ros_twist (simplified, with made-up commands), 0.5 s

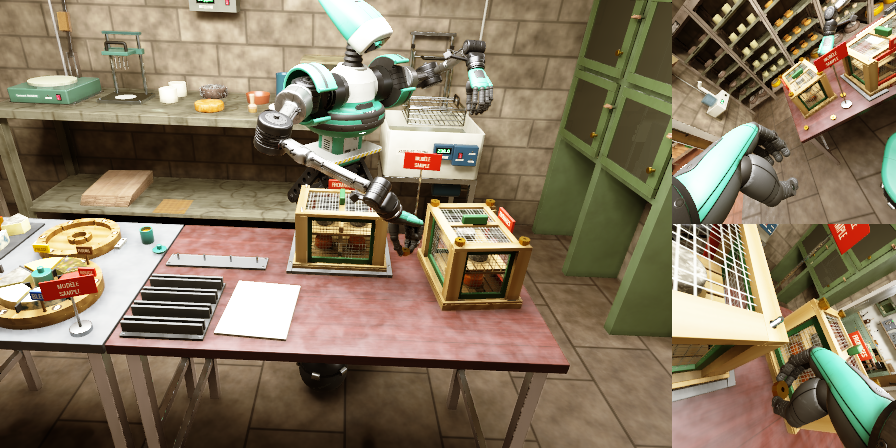R 512 -276 116, 21 0 -98, 2 100 0, 20, tips 15 31 123, 23 66 125, 6 66 124, -10 42 56, -22 42 52. L 323 307 384, -1 0 -100, -79 61 0, 32, tips 15 -24 124, 21 -70 125, 4 -70 125, -13 -71 122, -28 -73 109. Base. Camera 1138 -1185 766, -62 63 -47, 70 71 3

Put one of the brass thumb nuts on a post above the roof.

right_twist: {linear: {x: -0.093, y: 0.004, z: 0.185}, angular: {x: 0.00, y: 0.00, z: 0.25}}
right_gripper: {position: 0.005}
right_thumb: {thumb_x: 0.000, thumb_y: 0.000, thumb_z: 0.000}
right_index: {index_x: 0.000, index_y: 0.000, index_z: 0.000}
right_middle: {middle_x: 0.000, middle_y: 0.000, middle_z: 0.000}
right_ring: {ring_x: 0.000, ring_y: 0.000, ring_z: 0.000}
right_little: {little_x: 0.000, little_y: 0.000, little_z: 0.000}
left_twist: {linear: {x: 0.000, y: 0.000, z: 0.000}, angular: {x: 0.00, y: 0.00, z: 0.00}}
left_gripper: {position: 0.032}
left_thumb: {thumb_x: 0.000, thumb_y: 0.000, thumb_z: 0.000}
left_index: {index_x: 0.000, index_y: 0.000, index_z: 0.000}
left_middle: {middle_x: 0.000, middle_y: 0.000, middle_z: 0.000}
left_ring: {ring_x: 0.000, ring_y: 0.000, ring_z: 0.000}
left_little: {little_x: 0.000, little_y: 0.000, little_z: 0.000}
cmd_vel: {linear: {x: 0.000, y: 0.000}, angular: {z: 0.000}}
